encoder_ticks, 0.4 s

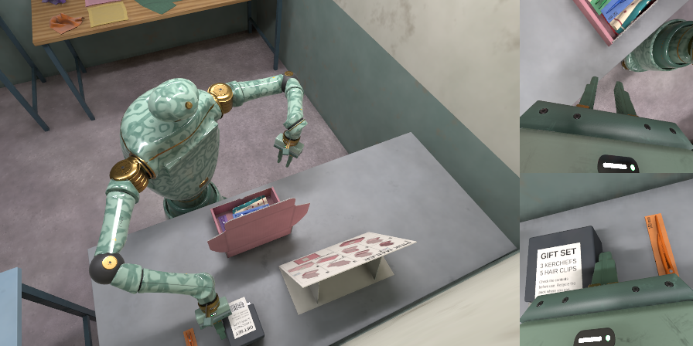R joints 109 56 -126 97 -157 63 80, 617 -418 858, 59 -32 -74, -48 -88 0, 0. L joints 93 64 -75 122 134 -108 8, 421 239 972, -2 -21 -98, -100 -8 4, 30. Torso joints 266. Base. Camera 777 -439 2039, -32 45 -84, 81 59 1
3285,2684,610,3152,266,2765,2959,0,3105,2774,1197,3437,3568,818,2141,30,266,0,0,2048

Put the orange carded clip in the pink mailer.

3330,2751,600,3195,332,2775,2878,10,3104,2775,1197,3437,3568,818,2140,30,266,0,0,2047
